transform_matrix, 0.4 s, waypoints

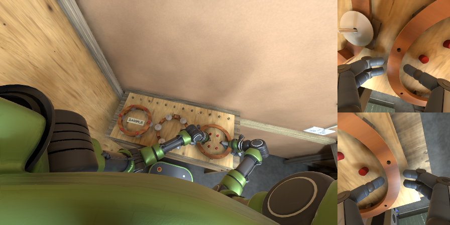R 359 -333 26, -1 0 -100, -32 -95 0, 35, tips 0 -27 129, 12 26 130, -12 26 130. L 359 -127 25, 0 0 -100, 33 -95 0, 37, tips 0 28 129, 12 -26 131, -12 -26 131. Base. Camera 93 14 941, 43 11 -90, 24 -97 0
right matrix: 0.947 -0.322 -0.008 0.359 -0.322 -0.947 -0.001 -0.333 -0.008 0.003 -1.000 0.026; gripper: 0.035; thumb: 0.000 -0.027 0.129; index: 0.012 0.026 0.130; middle: -0.012 0.026 0.130
left matrix: 0.945 0.326 -0.001 0.359 0.326 -0.945 0.000 -0.127 -0.001 -0.001 -1.000 0.025; gripper: 0.037; thumb: 0.000 0.028 0.129; index: 0.012 -0.026 0.131; middle: -0.012 -0.026 0.131
base: 0.000 0.000 0.000

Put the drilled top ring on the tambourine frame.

right matrix: 0.947 -0.322 -0.006 0.358 -0.322 -0.947 -0.002 -0.334 -0.005 0.004 -1.000 0.023; gripper: 0.027; thumb: 0.000 -0.023 0.129; index: 0.012 0.021 0.130; middle: -0.012 0.021 0.130
left matrix: 0.945 0.326 0.000 0.359 0.326 -0.945 -0.002 -0.128 0.000 0.002 -1.000 0.023; gripper: 0.027; thumb: 0.000 0.023 0.129; index: 0.012 -0.021 0.131; middle: -0.012 -0.021 0.131
